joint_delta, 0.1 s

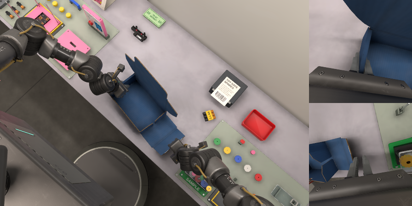R joints 59 43 -112 104 -32 -26 -33, 385 -227 49, 10 27 -96, -20 -94 -29, 13. L joints 50 26 -103 90 -28 -51 -64, 476 133 25, 44 -9 -90, -21 -98 0, 9. Torso joints 931. Base. Camera 244 -231 1222, 20 17 -97, 62 -79 -1

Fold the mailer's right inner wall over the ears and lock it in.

R454545516497635552392540 L497498471491570496466495 T499
